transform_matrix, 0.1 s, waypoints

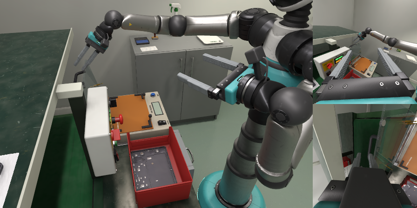R 677 -298 329, 68 6 -73, -73 1 -68, 24. L 346 105 488, 45 -89 -7, -85 -45 27, 80. Camera 540 563 745, -16 -78 -60, -98 20 0
right matrix: 0.039 -0.732 0.680 0.677 -0.998 0.006 0.063 -0.298 -0.050 -0.681 -0.731 0.329; gripper: 0.024
left matrix: 0.270 -0.851 0.451 0.346 0.061 -0.453 -0.890 0.105 0.961 0.267 -0.070 0.488; gripper: 0.080

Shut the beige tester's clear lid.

right matrix: 0.038 -0.724 0.689 0.695 -0.998 0.005 0.061 -0.294 -0.047 -0.690 -0.722 0.306
left matrix: 0.269 -0.851 0.450 0.346 0.061 -0.452 -0.890 0.105 0.961 0.267 -0.070 0.488
